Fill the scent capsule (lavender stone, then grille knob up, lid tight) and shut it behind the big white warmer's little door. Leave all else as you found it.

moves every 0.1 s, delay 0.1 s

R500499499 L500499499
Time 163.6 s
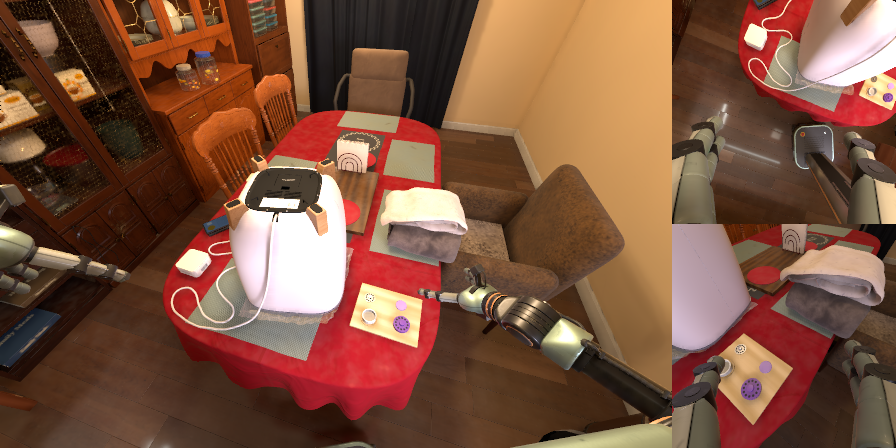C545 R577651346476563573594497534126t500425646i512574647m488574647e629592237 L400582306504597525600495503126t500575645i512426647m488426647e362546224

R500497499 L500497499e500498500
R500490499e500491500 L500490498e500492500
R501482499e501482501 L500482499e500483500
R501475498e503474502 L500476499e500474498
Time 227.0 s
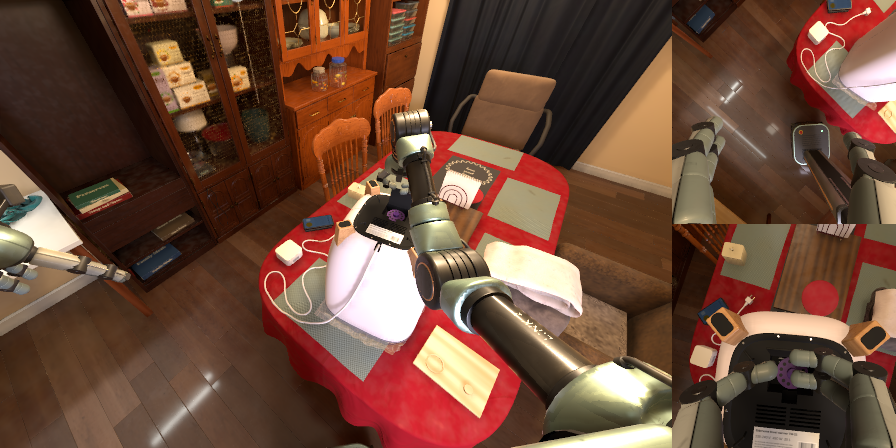C545 R548613404512593536595500468011t500485629i512514631m488514630e551593312 L400582306504597525600495503126t500575645i512426647m488426647e362546223

R513500522505498498500
R511511518
R507518509
R500517496
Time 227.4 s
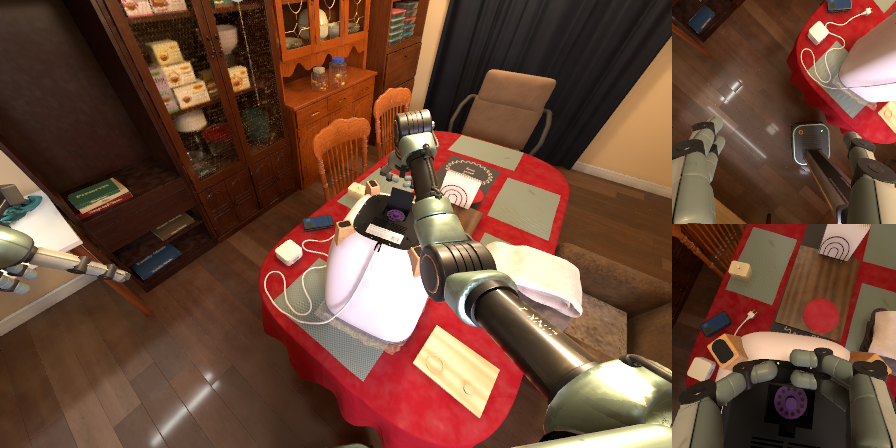C545 R551617412513591540595499470012t500485629i512514631m488514630e553590313 L400582306504597525600495503126t500575645i512426647m488426647e362546223

R495509485
R490504478
R489501475
R489504476
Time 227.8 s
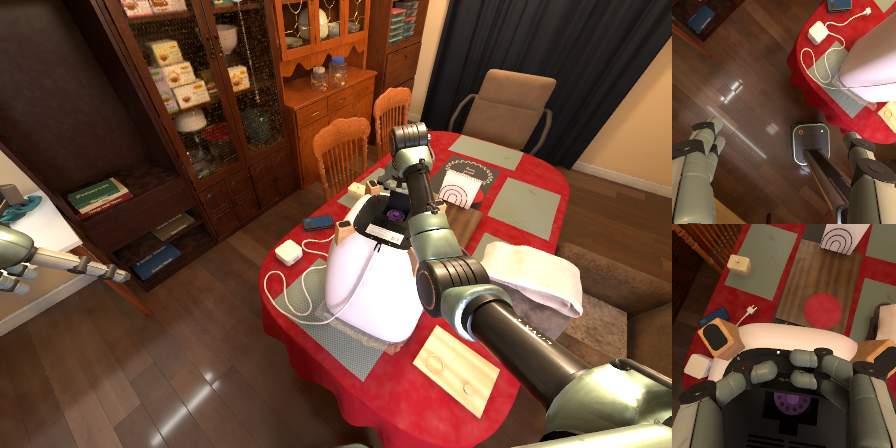C545 R548620406513591540595500470012t500485629i512514631m488514630e551595310 L400582306504597525600495503126t500575645i512426647m488426647e362546223

R491508478
R493512483
R494514486
R497512491
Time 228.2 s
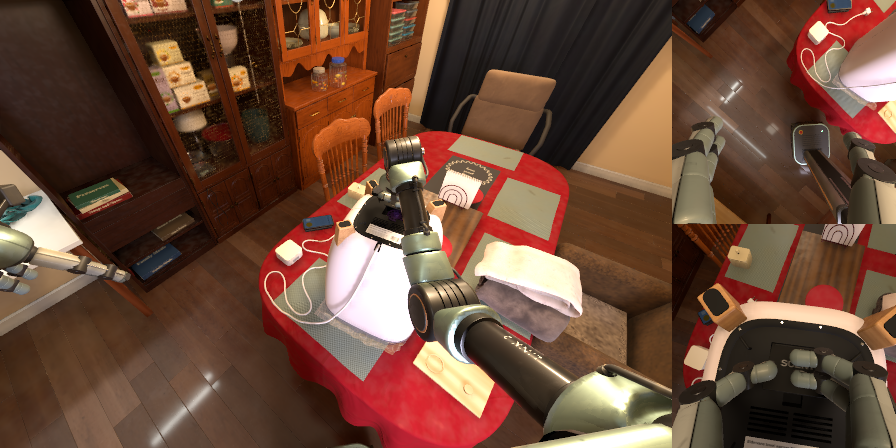C545 R544625397513591540595500470012t500485629i512514631m488514630e548605302 L400582306504597525600495503126t500575645i512426647m488426647e362546223

R499509494
R500507496
R500506497
R500505498
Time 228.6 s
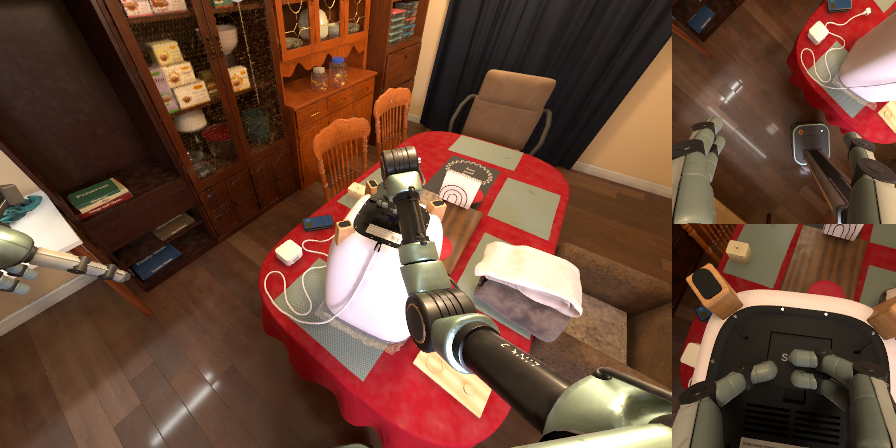C545 R543629396513591540595499470012t500485629i512514631m488514630e547607300 L400582306504597525600495503126t500575645i512426647m488426647e362546223

R501503498
hold
Rm500501501
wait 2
R501499499m500502502
R501496498t500496500i500505500m500506502
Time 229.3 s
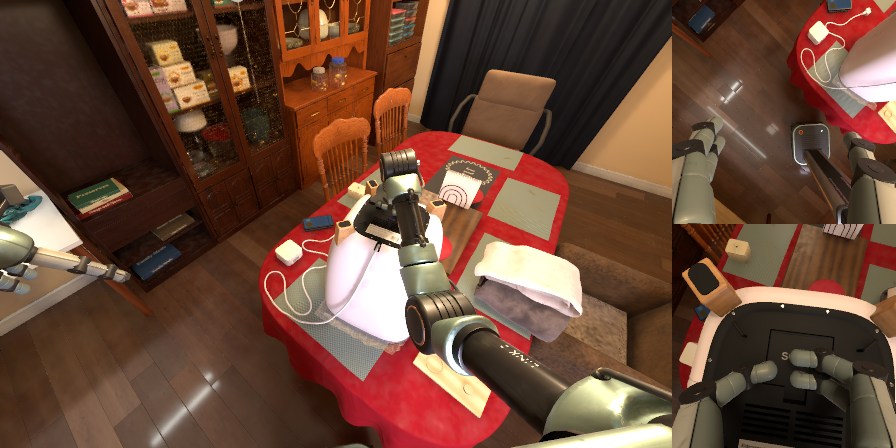C545 R543629396513591540595499470012t500485629i512514631m488513630e547607300 L400582306504597525600495503126t500575645i512426647m488426647e362546223

R503491495t500488501i500513500m500517502
R504484490t500481503i500521504m500524504
R506478483t500481509i500521513m500521512
R508474476501500500500t500483514m500512511
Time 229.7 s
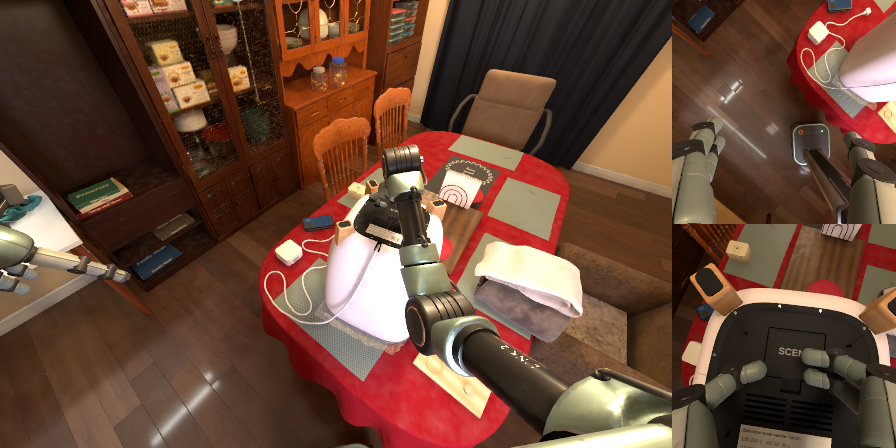C545 R544623392513591540595500470049t500468633i512532636m488535636e547608299 L400582306504597525600495503126t500575645i512426647m488426647e362546223

R510474470502500500500t500489511
R512476466503500499500i500505504m500504504
R513480461504500499500
R514483459505500498500
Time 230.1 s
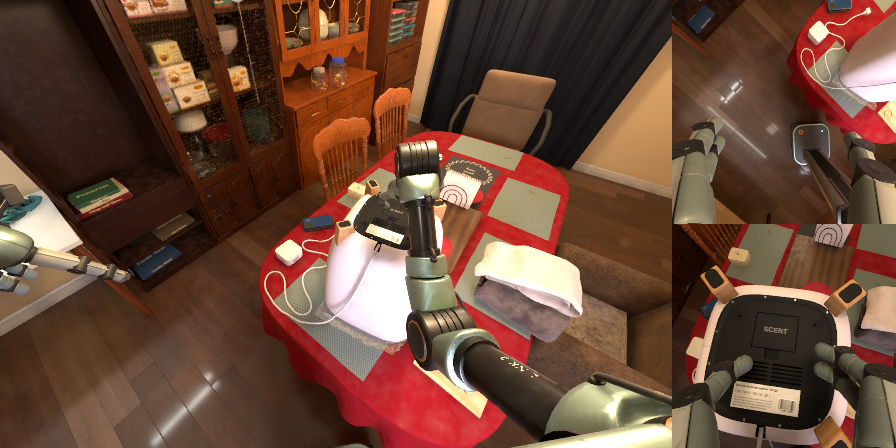C545 R548613379514588545595500470068t500457645i512542645m488542645e548613293 L400582306504597525600495503126t500575645i512426647m488426647e362546223

R513488463506500498500
R510491470505501498500t500500499
R508494478504501499500t500499500
R505496486
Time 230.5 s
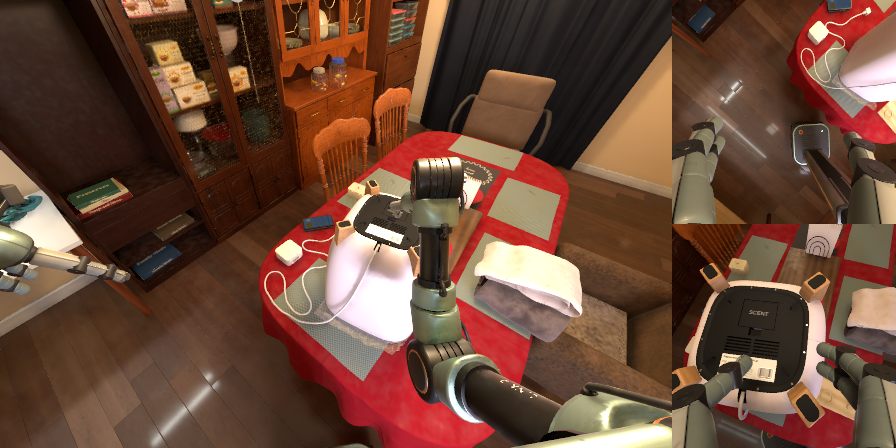C545 R552609367516585551595501470069t500457644i512543645m488543645e547619285 L400582306504597525600495503126t500575645i512426647m488426647e362546223

R503499493501500499500
hold
R502500499500500500500
hold
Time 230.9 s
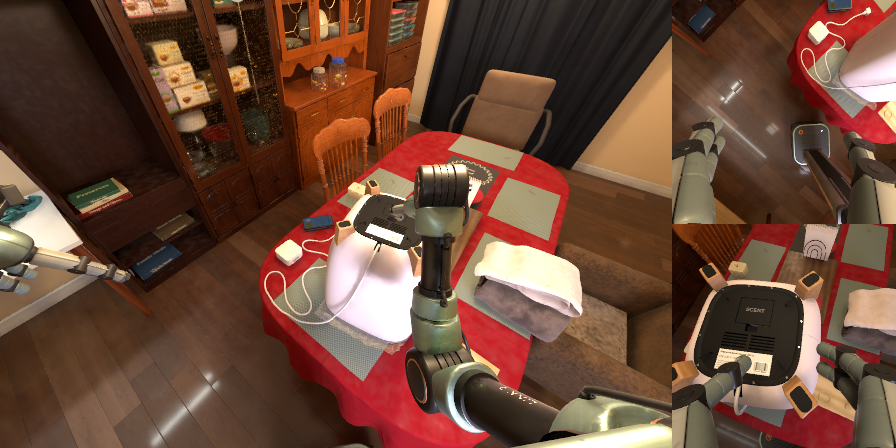C545 R552609365516584552595500470070t500456644i512543645m488543645e547620282 L400582306504597525600495503126t500575645i512426647m488426647e362546223

hold
hold
hold
hold
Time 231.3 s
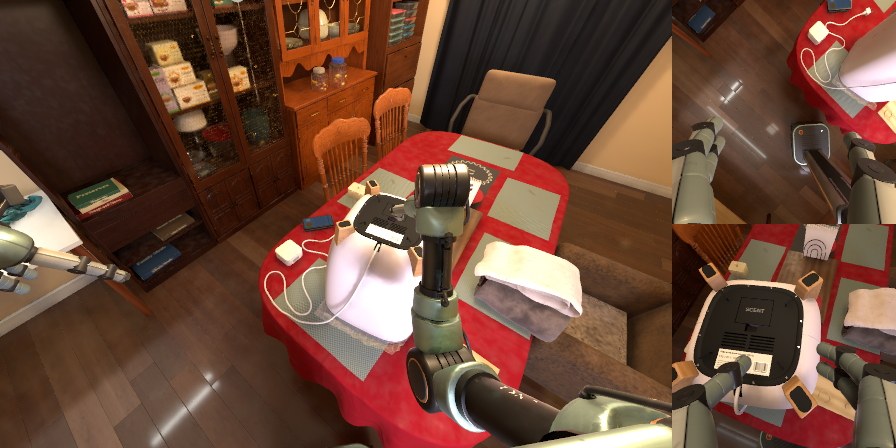C545 R553609365516584552595500470070t500456644i512543645m488543645e547620282 L400582306504597525600495503126t500575645i512426647m488426647e362546223

hold
hold
hold
hold
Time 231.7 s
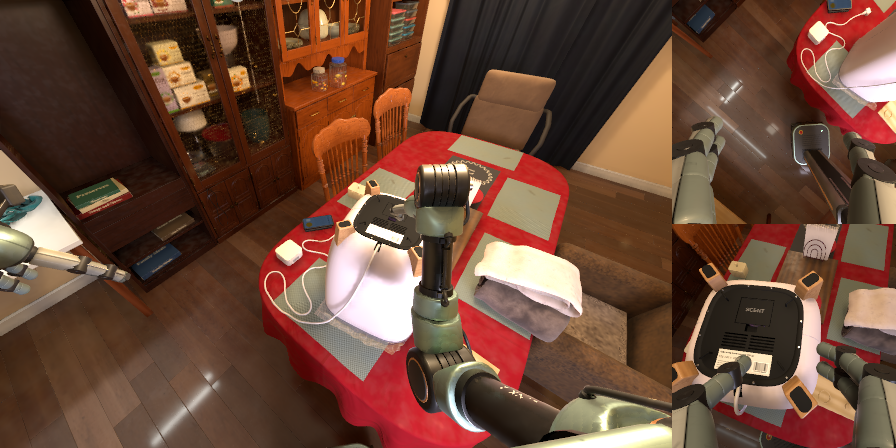C545 R553609365516584552595500470070t500456644i512543645m488543645e547620282 L400582306504597525600495503126t500575645i512426647m488426647e362546223

done
